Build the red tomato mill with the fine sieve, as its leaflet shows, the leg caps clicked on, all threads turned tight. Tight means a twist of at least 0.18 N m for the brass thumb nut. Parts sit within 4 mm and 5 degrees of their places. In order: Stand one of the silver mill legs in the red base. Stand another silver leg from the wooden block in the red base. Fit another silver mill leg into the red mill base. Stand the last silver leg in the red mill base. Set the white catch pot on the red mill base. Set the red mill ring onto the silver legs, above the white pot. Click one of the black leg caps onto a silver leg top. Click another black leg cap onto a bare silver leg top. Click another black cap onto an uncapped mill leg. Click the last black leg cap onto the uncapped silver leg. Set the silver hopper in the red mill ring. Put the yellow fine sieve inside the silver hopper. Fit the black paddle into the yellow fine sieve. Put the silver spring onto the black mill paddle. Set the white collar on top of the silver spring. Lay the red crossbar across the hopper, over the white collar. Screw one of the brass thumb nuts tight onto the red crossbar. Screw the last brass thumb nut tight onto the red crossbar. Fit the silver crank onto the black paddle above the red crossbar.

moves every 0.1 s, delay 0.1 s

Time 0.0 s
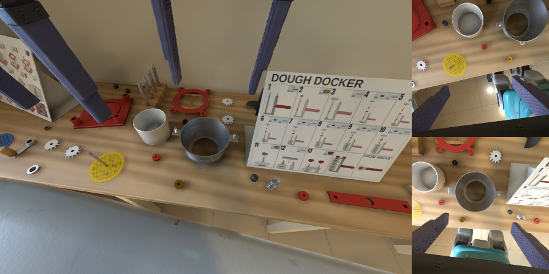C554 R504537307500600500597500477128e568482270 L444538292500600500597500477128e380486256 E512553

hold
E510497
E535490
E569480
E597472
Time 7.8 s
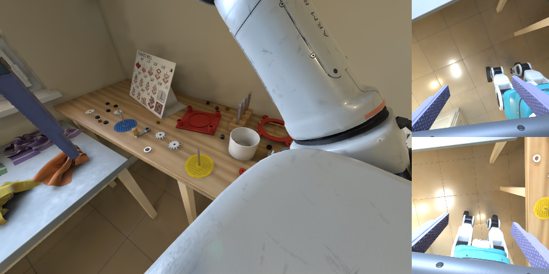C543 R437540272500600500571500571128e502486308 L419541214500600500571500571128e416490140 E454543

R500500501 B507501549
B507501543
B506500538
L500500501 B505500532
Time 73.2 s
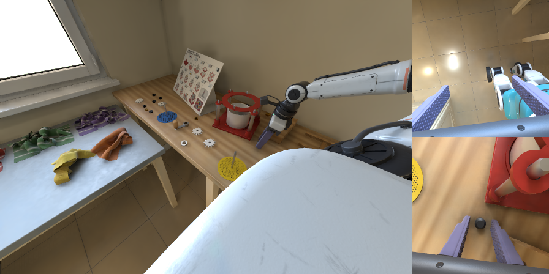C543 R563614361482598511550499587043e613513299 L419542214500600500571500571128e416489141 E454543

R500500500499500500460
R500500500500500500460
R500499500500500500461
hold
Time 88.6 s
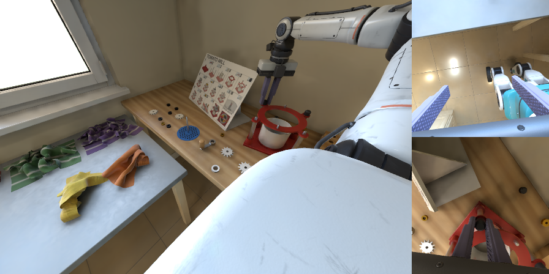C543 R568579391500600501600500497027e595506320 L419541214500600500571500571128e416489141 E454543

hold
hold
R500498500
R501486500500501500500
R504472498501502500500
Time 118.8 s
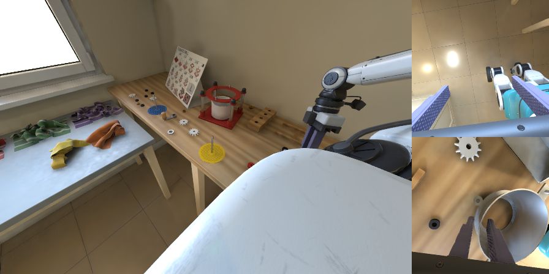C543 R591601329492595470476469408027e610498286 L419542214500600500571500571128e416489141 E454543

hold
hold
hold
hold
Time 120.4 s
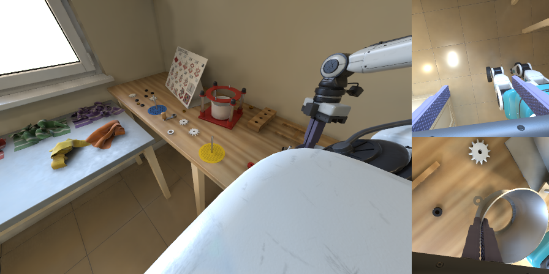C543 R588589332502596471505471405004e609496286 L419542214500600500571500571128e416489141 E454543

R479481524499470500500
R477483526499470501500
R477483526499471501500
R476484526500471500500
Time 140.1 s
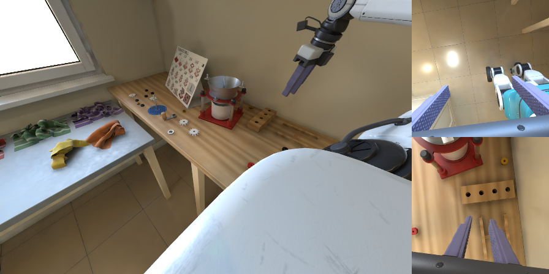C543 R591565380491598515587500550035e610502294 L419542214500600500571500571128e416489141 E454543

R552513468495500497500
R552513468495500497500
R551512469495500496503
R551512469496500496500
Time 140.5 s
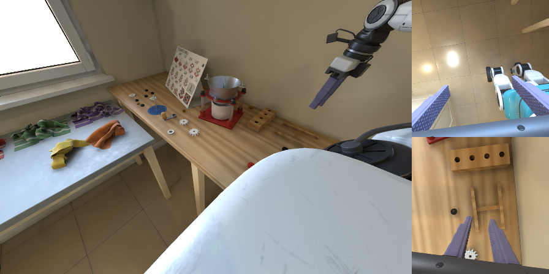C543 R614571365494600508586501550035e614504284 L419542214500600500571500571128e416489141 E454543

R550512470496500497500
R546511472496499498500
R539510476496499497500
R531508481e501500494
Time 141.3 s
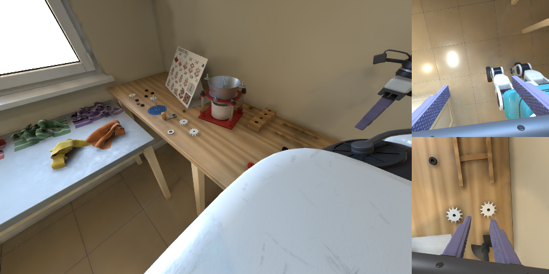C543 R643578347500600500586500551038e616507277 L419542214500600500571500571128e416489141 E454543

hold
hold
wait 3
B498500500
B488500500
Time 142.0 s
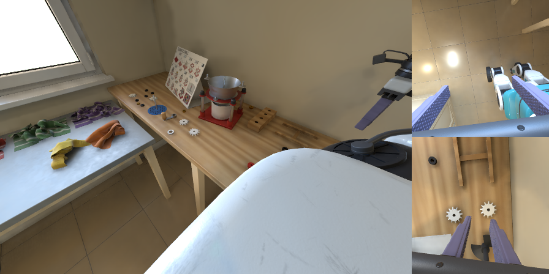C543 R643578347500600500586500551038e617507277 L419542214500600500571500571128e416489140 E454543

R500500500 B473500500
B458500500
B449500500
B446500500
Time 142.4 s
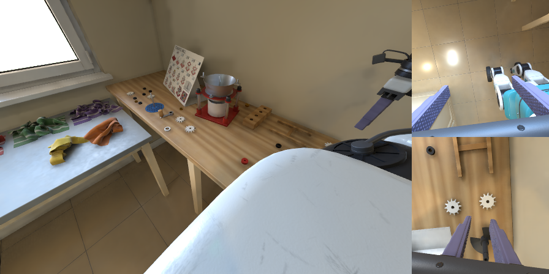C544 R643578347500600500586500551038e619506275 L419542214500600500571500571128e418489138 E454543

B448500500
B455500500
B467500500
B483500500
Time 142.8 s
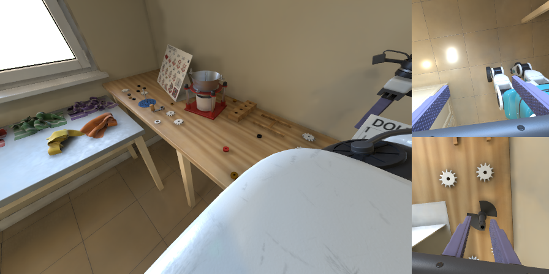C543 R642578348500600500586500551038e617507276 L419542214500600500571500571128e417489140 E454543

hold
hold
hold
hold
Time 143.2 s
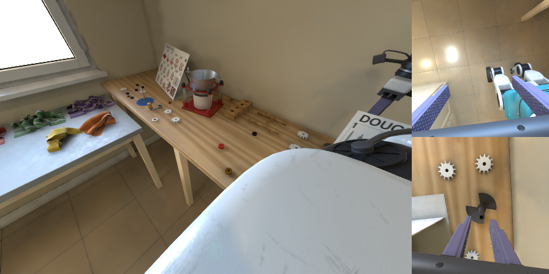C544 R643578347500600500586500551038e617507277 L419542214500600500571500571128e416489140 E454543

hold
hold
hold
R500509500
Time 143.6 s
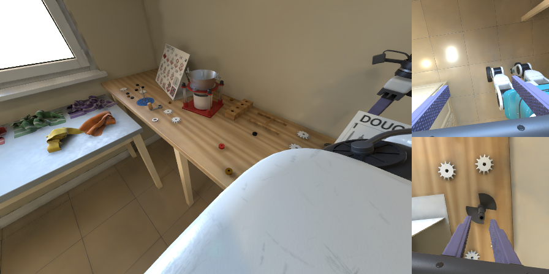C543 R642578347500600500586500551038e617507277 L419542214500600500571500571128e416489140 E454543

R500516500
R500512500
R500504500
hold
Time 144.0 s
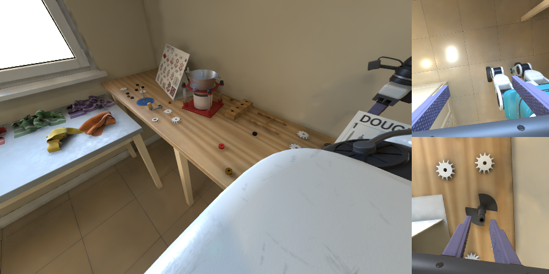C544 R642583347500600500586500551038e617508277 L419542214500600500571500571128e416489140 E454543

hold
R502513500
R504527500
R503531500
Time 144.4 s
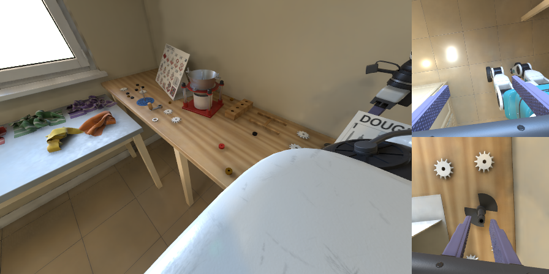C543 R643589347500600500586500551038e618511277 L419542214500600500571500571128e416489141 E454543

R501528500
R500521500
R500514500
R500507500
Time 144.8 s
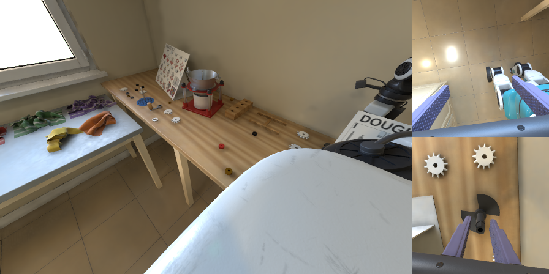C543 R644598347500600500586500551038e619514278 L419542214500600500571500571128e416489141 E454543

hold
R500500500
R500500500500500500462
hold
hold
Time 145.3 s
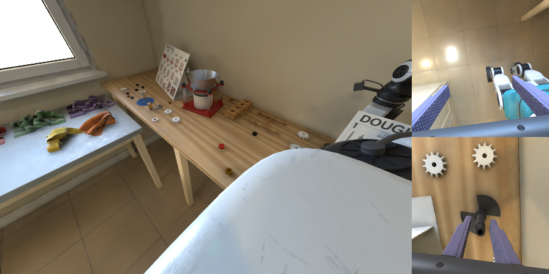C543 R644599347500600500586500551028e619515278 L419542214500600500571500571128e416489141 E454543

hold
hold
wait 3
R497490502500502500500
R491481505500504500500
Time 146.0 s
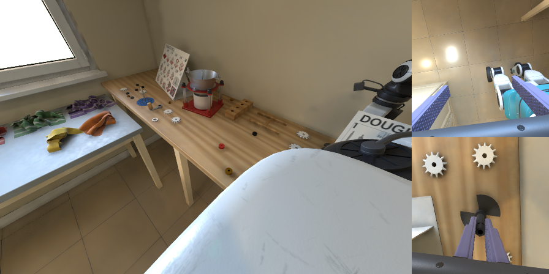C543 R643599347500600500586500551017e619514278 L419542214500600500571500571128e416489141 E454543

R479477510500507500500
R467476517500511500500
R458474522500513500500
R454472524500514501500e489482517
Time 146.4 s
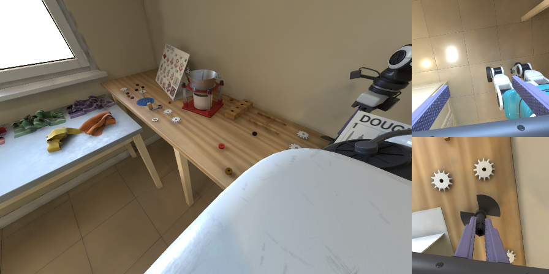C543 R632588353501600500592499539017e616508282 L419542214500600500571500571128e416489141 E454543

R453471524500515501500
R452471524500515501500
R452471525500515501500
R453470525500515500500
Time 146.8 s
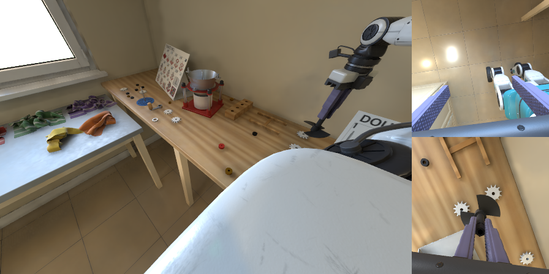C543 R611575364500600500598500517017e611501291 L419542214500600500571500571128e416489141 E454543

R453471524500515500500
R452471524501515501500e480489526
R452470525501515501500e476488527
R452470525500515501500e473488529
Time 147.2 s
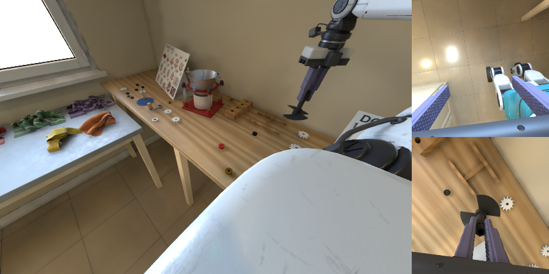C543 R590562375501600500600499494017e601496303 L419542214500600500571500571128e416489141 E454543

R453471525501515501500e469487529
R453471525501515500500e463485526
R453470525501515500500e456484525
R453470525501514501500e451486524
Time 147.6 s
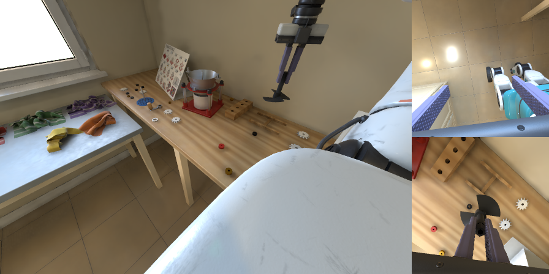C543 R570549387501600499596499471017e584490316 L419542214500600500571500571128e416489141 E454543

R456473523501513501500
R460476520501512500500
R468481516501510500500e463504520
R476486512500507500500e471509517
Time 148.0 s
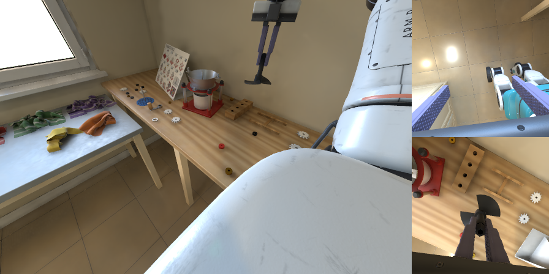C543 R551537396501600500588499453017e564488326 L419542214500600500571500571128e416489141 E454543

R488492507500504501500e483507510
hold
hold
hold
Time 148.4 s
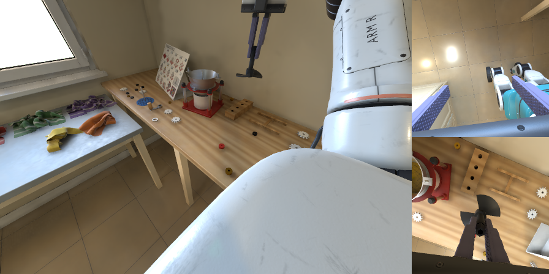C543 R546534399500600500585500448017e560490329 L419542214500600500571500571128e416489141 E454543

B501500500
B507500500
B517500500
B528500500
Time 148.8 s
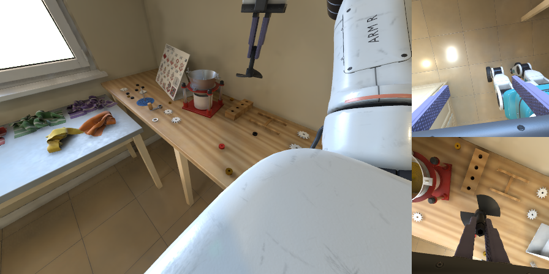C543 R546534399499600500586501448017e559490330 L419542214500600500571500571128e415489142 E454543

B539500500
B548500500
B555500500
B560500500
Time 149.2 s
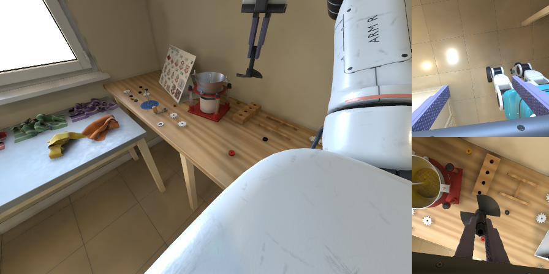C543 R546534399500600500586500448017e557490331 L419542214500600500571500571128e414489143 E454543

B563500500
B564500499
B563500499
R500500500 B559500500
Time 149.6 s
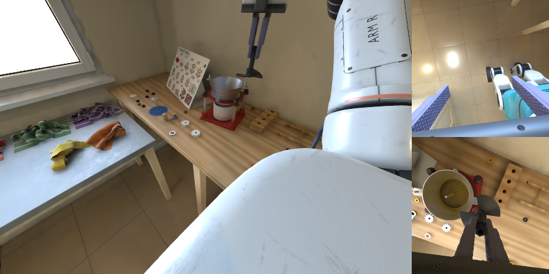C544 R546534399500600500586500448017e558490331 L419542214500600500571500571128e414489143 E454543

B552500500
B544500500
B536500500
B525500500
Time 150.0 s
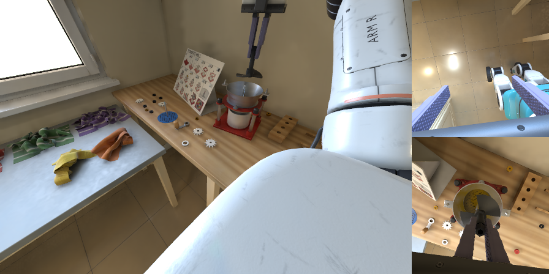C544 R546534399500600500586500448017e559490330 L419542214500600500571500571128e415489142 E454543

B514500500
hold
hold
hold
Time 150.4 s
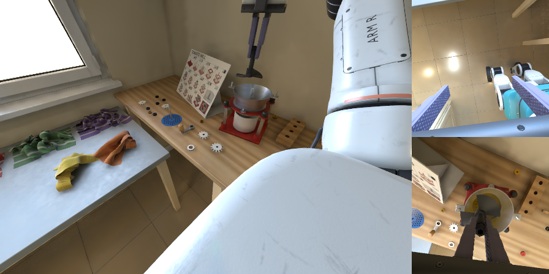C544 R546534399500600500586500448017e560490328 L419542214500600500571500571128e416489140 E454543

hold
hold
hold
hold
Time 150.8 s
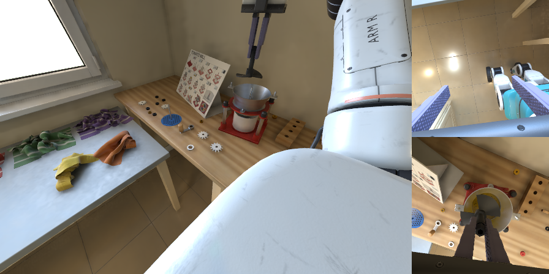C544 R546534399500600500586500448017e560490329 L419542214500600500571500571128e416489141 E454543

R502509498
R503517497
R502512497
R500504499
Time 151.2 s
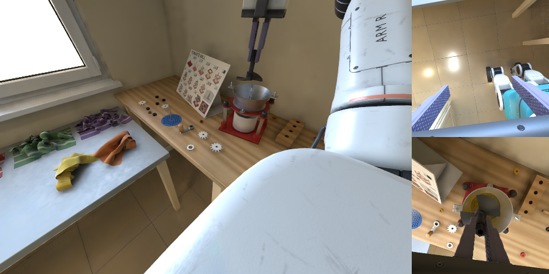C543 R547539398500600500586500448017e565490327 L419542214500600500571500571128e416489141 E454543

hold
hold
R507506492
R513512486
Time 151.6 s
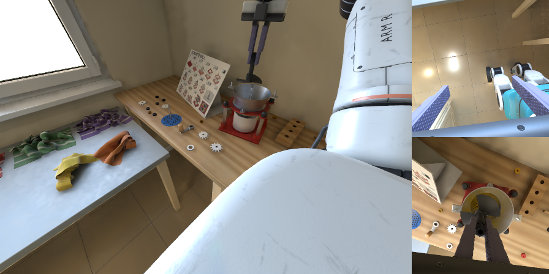C543 R547540397500600500586500448017e568489326 L419542214500600500571500571128e416489140 E454543

R510511489
R503507496
R499506500
R499505500
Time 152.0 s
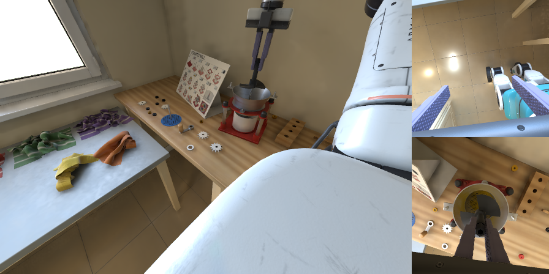C543 R551544394500600500586500448017e573490323 L419542214500600500571500571128e416489141 E454543

R501504500
R501503500
hold
hold
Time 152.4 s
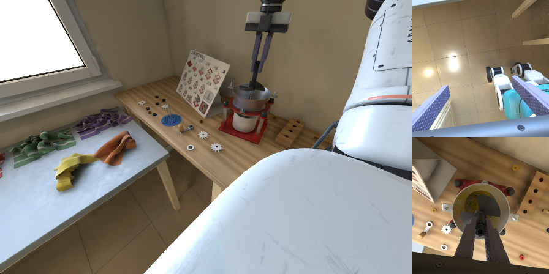C543 R551546394500600500586500448017e574490323 L419542214500600500571500571128e416489141 E454543

hold
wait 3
R500500499
hold
hold
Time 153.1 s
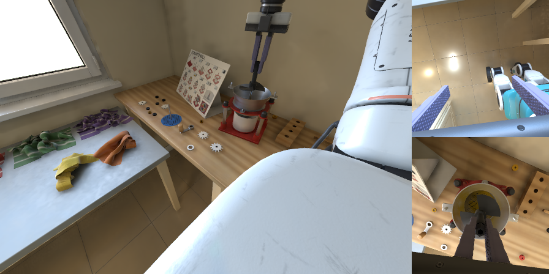C543 R551546394500600500586500448017e574490323 L419542214500600500571500571128e416489141 E454543

hold
R500511500
R500522499
R500527500
R500527500e506505501
